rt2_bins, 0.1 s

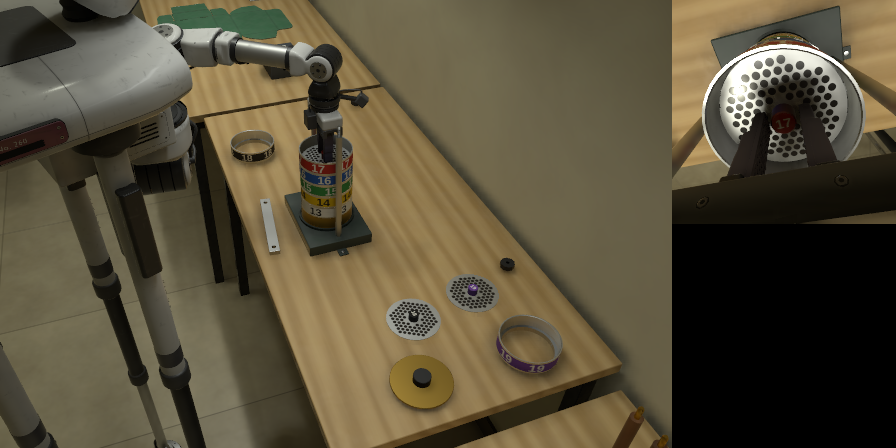R 641 6 214, 0 -1 -100, -35 -94 0, 29. Base. Camera -131 -947 1034, 49 58 -65, 76 -64 0

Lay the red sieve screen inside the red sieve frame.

0 128 128 128 128 128 128 171 128 128 128
